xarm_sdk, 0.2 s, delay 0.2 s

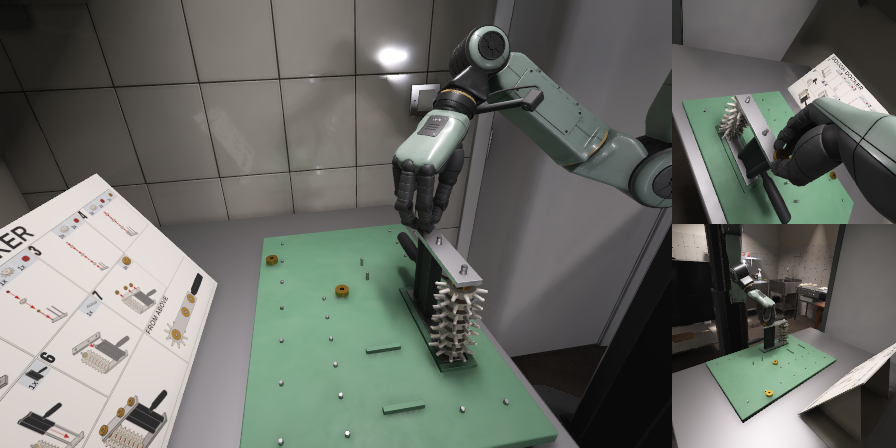R 488 19 189, 0 0 -100, 77 64 0, 16, tips 20 38 149, 31 71 150, 8 75 150, -14 50 69. Base. Camera 631 481 422, 2 -89 -46, -100 0 -4
arm.set_servo_cartesian([488.5, 18.9, 188.9, -180.0, -0.4, 130.0])
arm.set_gripper_position(115)
arm.move_thumb(19.6, 38.3, 148.6)
arm.move_index(30.5, 71.4, 150.1)
arm.move_middle(8.1, 74.8, 150.0)
arm.move_ring(-13.5, 50.2, 69.0)
base.move(0.0, 0.0, 0.0)

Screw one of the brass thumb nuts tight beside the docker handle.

arm.set_servo_cartesian([488.7, 17.8, 188.8, -179.8, -0.1, 126.5])
arm.set_gripper_position(1)
arm.move_thumb(22.8, 70.5, 135.6)
arm.move_index(28.4, 55.6, 143.5)
arm.move_middle(7.1, 59.3, 142.5)
arm.move_ring(-13.5, 50.7, 67.9)
base.move(0.1, 0.0, 0.0)
